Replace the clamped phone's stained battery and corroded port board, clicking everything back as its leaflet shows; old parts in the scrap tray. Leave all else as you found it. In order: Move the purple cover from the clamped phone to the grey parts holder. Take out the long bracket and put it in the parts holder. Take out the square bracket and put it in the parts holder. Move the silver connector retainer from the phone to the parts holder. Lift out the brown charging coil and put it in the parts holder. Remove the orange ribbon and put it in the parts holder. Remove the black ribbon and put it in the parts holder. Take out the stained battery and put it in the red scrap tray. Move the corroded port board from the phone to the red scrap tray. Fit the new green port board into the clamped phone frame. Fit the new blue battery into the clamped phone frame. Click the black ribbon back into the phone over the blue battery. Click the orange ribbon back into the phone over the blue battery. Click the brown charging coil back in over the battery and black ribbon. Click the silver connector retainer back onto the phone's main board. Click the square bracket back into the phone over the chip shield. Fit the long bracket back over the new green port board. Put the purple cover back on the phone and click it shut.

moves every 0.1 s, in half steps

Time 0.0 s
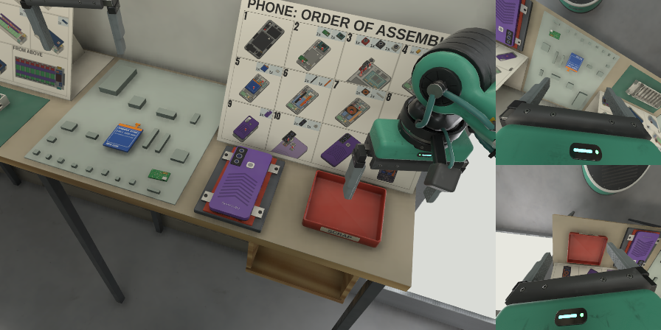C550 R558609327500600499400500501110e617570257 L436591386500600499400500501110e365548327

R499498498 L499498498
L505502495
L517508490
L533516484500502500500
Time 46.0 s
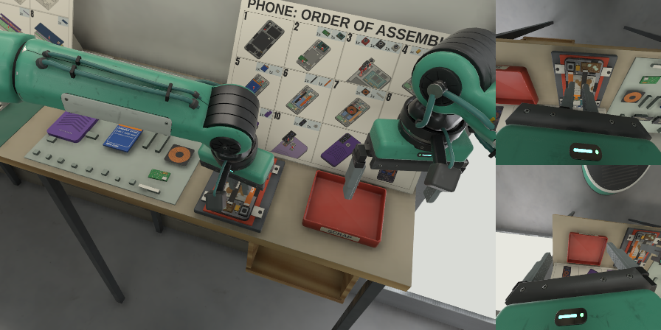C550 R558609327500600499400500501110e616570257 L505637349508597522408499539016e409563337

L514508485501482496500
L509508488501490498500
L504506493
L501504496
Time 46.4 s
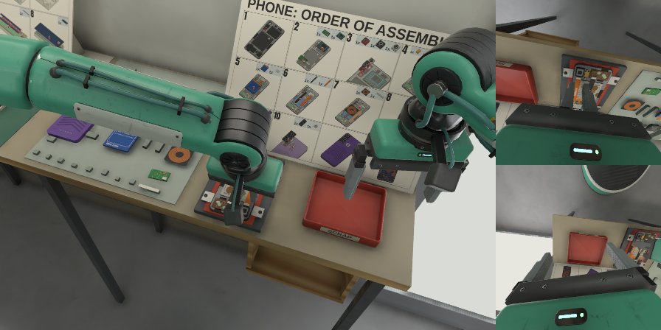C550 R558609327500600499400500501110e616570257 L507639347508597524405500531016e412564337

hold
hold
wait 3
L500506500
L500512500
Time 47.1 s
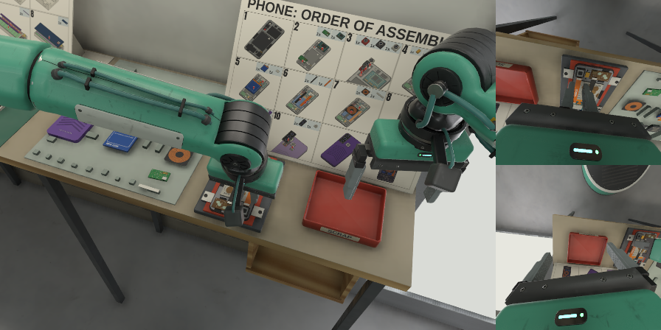C550 R558609327500600499400500501110e616570257 L508640347508597524405500531016e413565337

L500512500
L498508499
L499506498
hold
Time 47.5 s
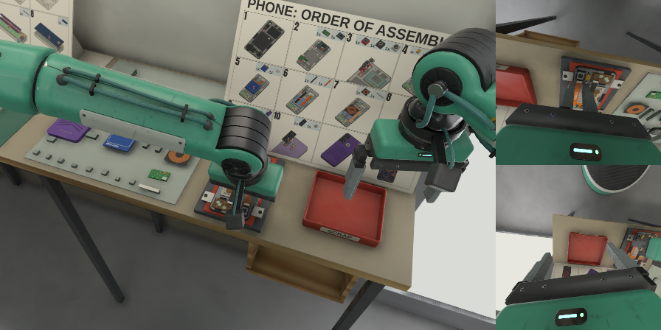C550 R558609327500600499400500501110e616570257 L508642347508597524405500531016e413566338

L499500498
L499500498500500500484
hold
hold
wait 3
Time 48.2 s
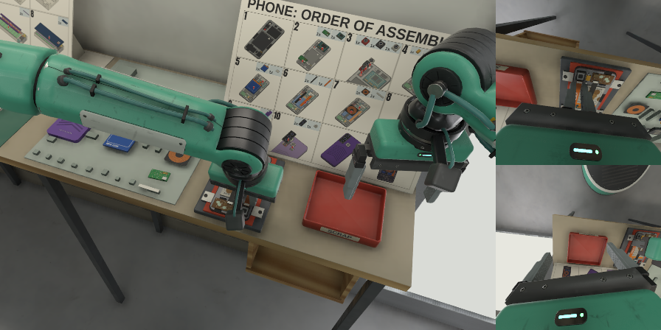C550 R558609327500600499400500501110e616570257 L508642347508597524405500531010e413566337

L499496498
L499490498
L499482498
L494476498
L485474502
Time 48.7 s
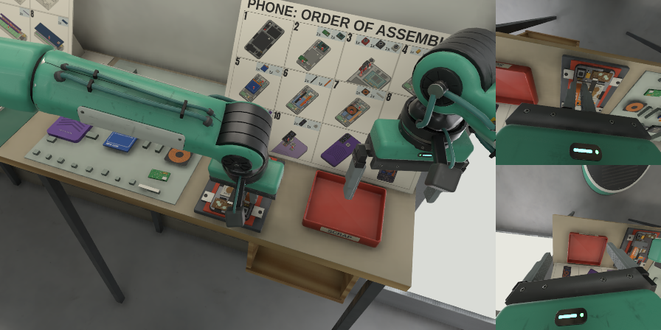C550 R558609327500600499400500501110e616570257 L508640347508597524405500531010e413565337

L474472506
L453476513e458484502
L435484518e444486502
L420492523e427494504
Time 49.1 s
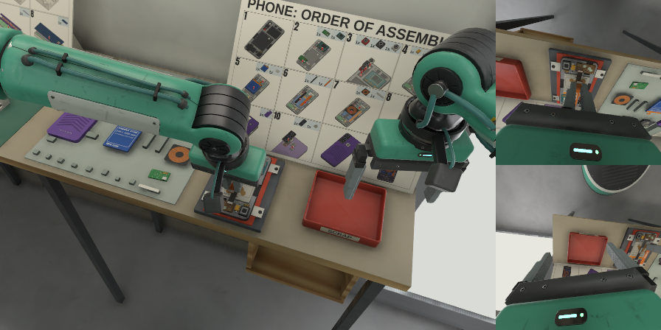C550 R558609327500600499400500501110e616570257 L499635350508597524405500531010e403561338

L413496523e421498502
L411500524
L411504524
L411510524
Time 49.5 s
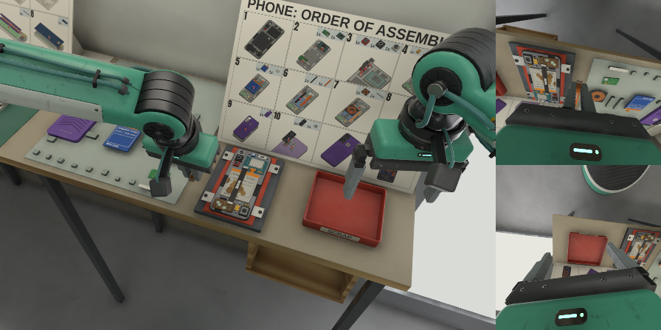C550 R558609327500600499400500501110e616570257 L480635356508597524405501531010e384562337

L411512524e422506488
L413514525
L413514525
L425518520
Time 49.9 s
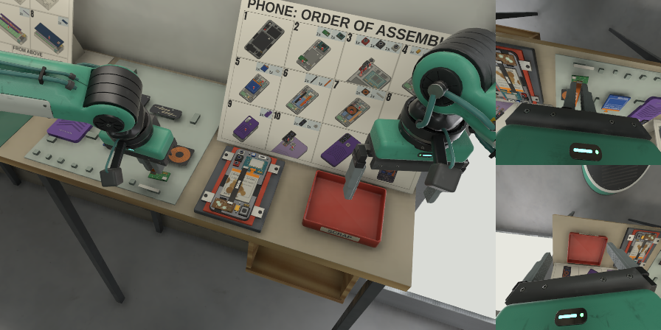C550 R558609327500600499400500501110e617570257 L461639362508597524405501531010e367564334

L440520517
L458518510
L474514506
L487510501
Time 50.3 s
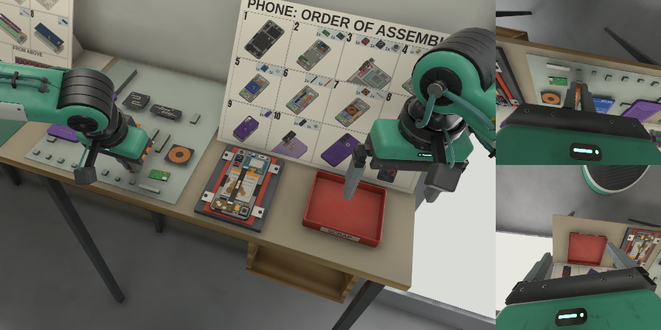C550 R558609327500600499400500501110e617570257 L451643364508597524405500531010e358567332

hold
L498500499
hold
hold
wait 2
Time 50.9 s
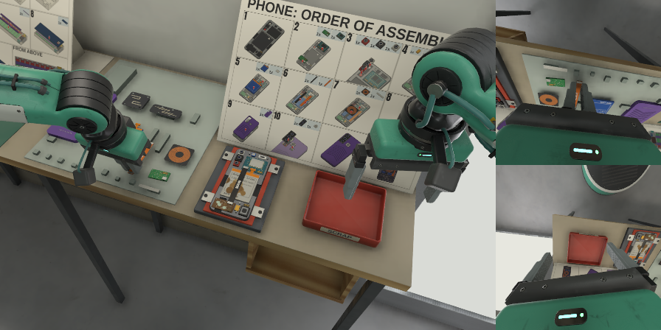C550 R558609327500600499400500501110e617570257 L451644365508597524405500531010e358568332

L500506500498500501500e510496503
L500514500e511502505
L500512500498500501500
L499510498
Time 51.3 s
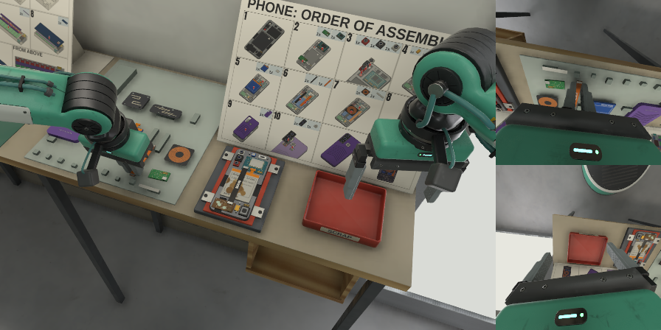C550 R558609327500600499400500501110e616570257 L451646365507597522405500531010e360568333

L499506498
L499502498500500500510
L499500498500500500507
hold
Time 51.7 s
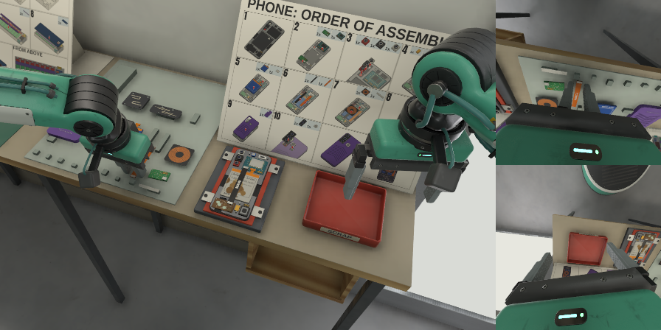C550 R558609327500600499400500501110e617570257 L451647365507597522405500531017e360568333

hold
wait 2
L496492499
L499484498
L508474494
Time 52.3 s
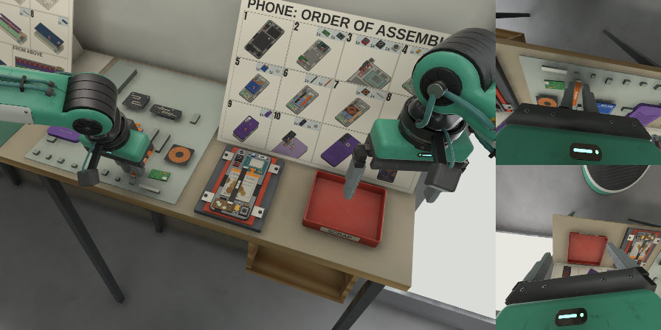C550 R558609327500600499400500501110e617570257 L451646365507597522405500531017e360568333

L521468491
L543468486502500499500
L561472479
L575476472e570482516
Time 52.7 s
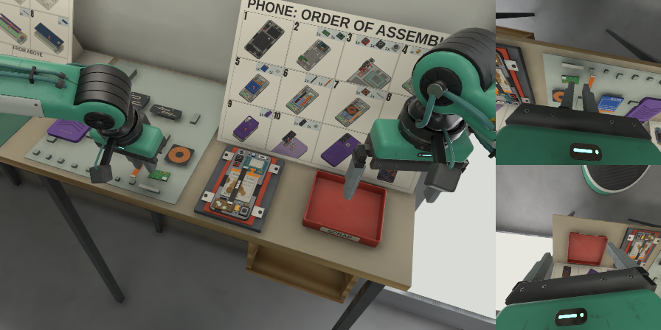C550 R558609327500600499400500501110e617570257 L460639362507597522405500531017e367565335

L584480470e581482515
L589484469e587488514
L590488470502500499500
L590492470
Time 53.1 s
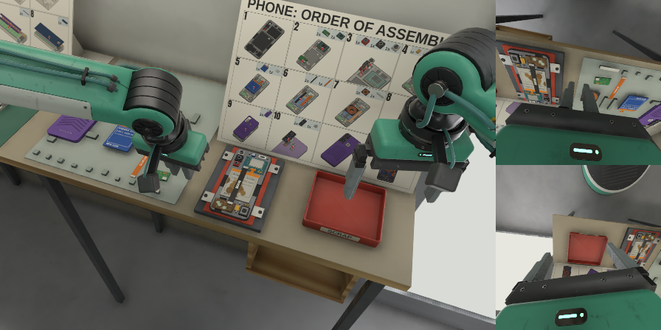C550 R558609327500600499400500501110e616570257 L479636356507597523405500531017e385561337

L587498469
L575504472e578504502
L562508477502500499500e566504499
L541510484e546508499
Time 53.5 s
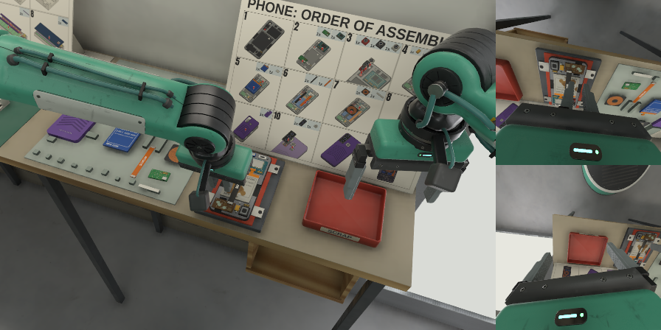C550 R558609327500600499400500501110e616570257 L497637351507597524405500530017e402562338

L525510490e531510500
L510508494
L501504496
L499500498
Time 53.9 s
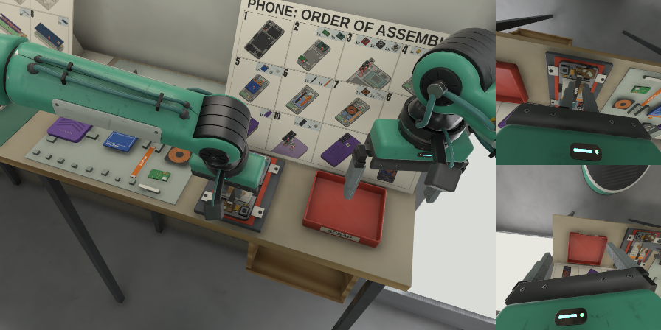C550 R558609327500600499400500501110e616570257 L500639349508597524405500531017e406563338

hold
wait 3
L498506499
L500512500
L500514500
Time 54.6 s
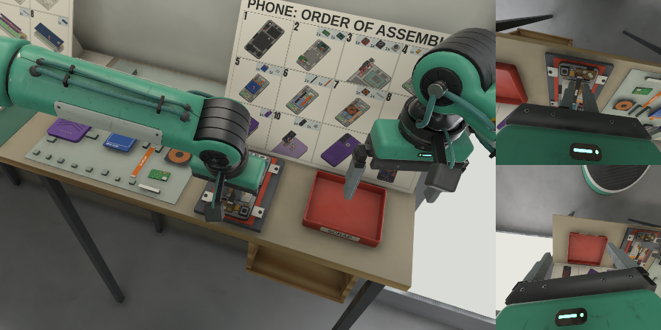C550 R558609327500600499400500501110e616570257 L500641349508597524405500531017e406564338

L500510500
L499504498
L499502498
hold
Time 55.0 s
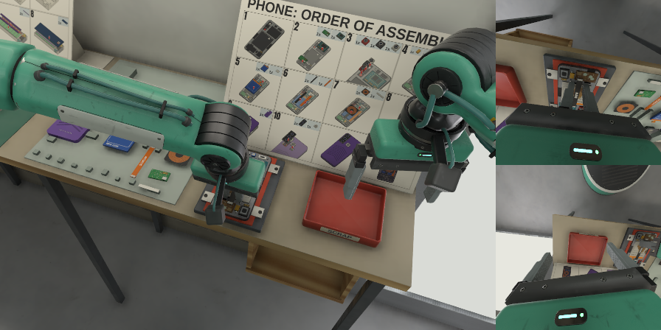C550 R558609327500600499400500501110e616570257 L501642350508597524405500531017e406565338

hold
L498500499500500500483
hold
hold
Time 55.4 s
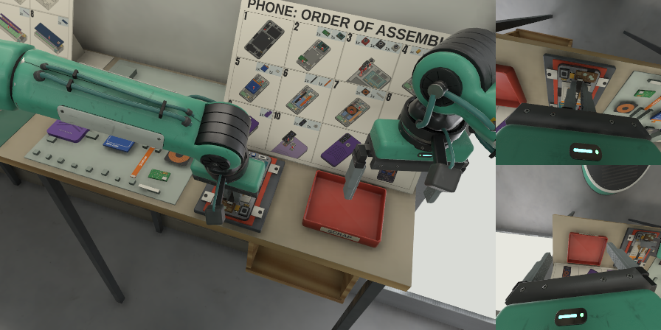C550 R558609327500600499400500501110e616570257 L501642350508597524405500531010e406565338

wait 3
L498494499
L498490499
L498482499
L496476499
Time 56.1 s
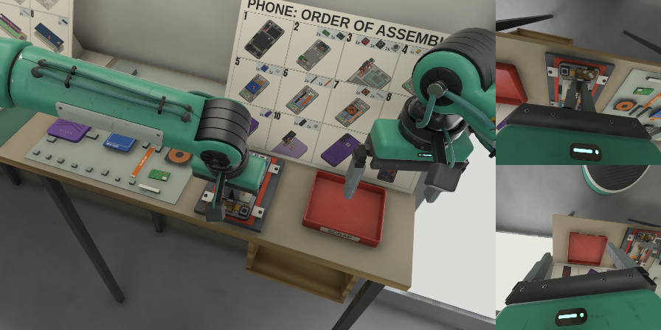C550 R558609327500600499400500501110e616570257 L501640350508597524405500531010e406565338

L487474501
L474474506
L454478511
L436484516e440488499
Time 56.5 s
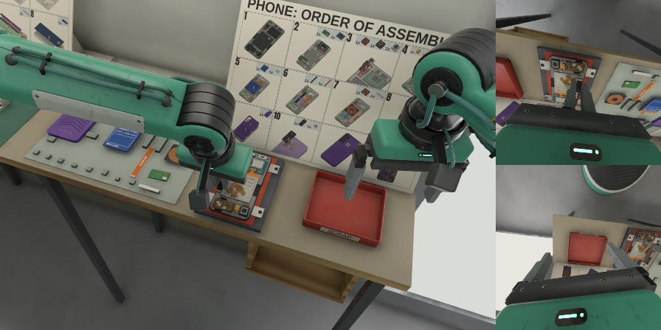C550 R558609327500600499400500501110e616570257 L493635352508597524405500531010e400562338

L422490523e428492498
L415496525e422500496
L411502526e419504494
L411504524e420508492
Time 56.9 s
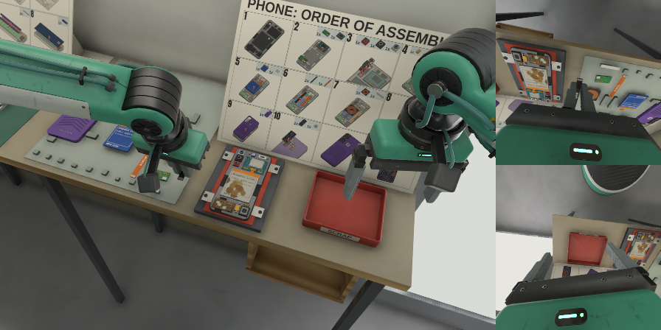C550 R558609327500600499400500501110e616570257 L475635358508597524405500531010e382561337

L411508524e418512489
L411512526e421514486
L412514527e426514483
L415516524e431512480
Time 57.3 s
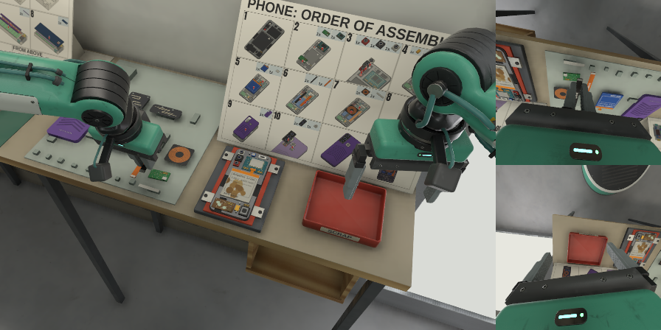C550 R558609327500600499400500501110e617570257 L456638364508597524405500531010e365564334

L427518520
L440518517
L458518512
L476516506
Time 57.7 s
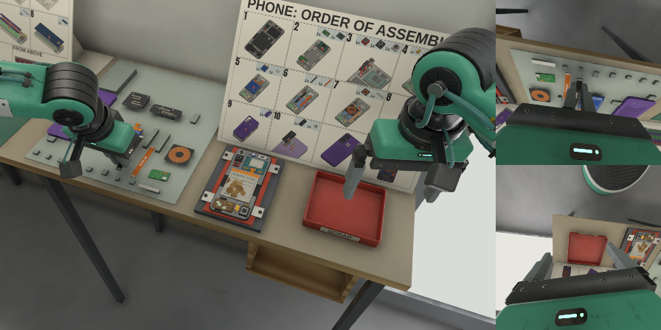C550 R558609327500600499400500501110e617570257 L445643367508597524405500531010e354567330

L489510501
L494504500
hold
hold
hold
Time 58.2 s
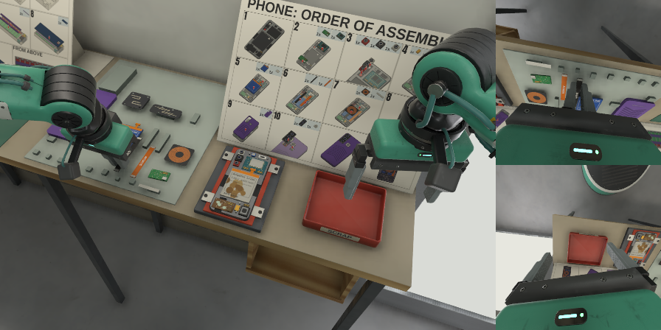C550 R558609327500600499400500501110e617570257 L444644368508597524405500531010e353568330

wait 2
L501506498498500499500
L500512500498500501500
L498512499498500501500
L499508498
